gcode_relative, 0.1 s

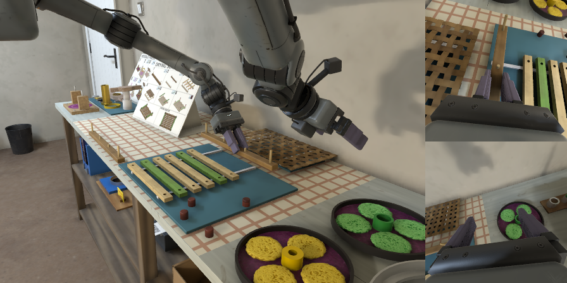R 600 -396 209, 82 -6 -57, -8 -100 0, 94. L 601 -38 62, 5 -70 -71, -100 -7 0, 25. Base. Camera 50 -813 418, 48 81 -33, 86 -50 0

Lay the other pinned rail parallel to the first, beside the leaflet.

T2 G91 G1 X-6.0 Y21.0 Z5.0 A0.0 B0.0 C0.0 S0.4
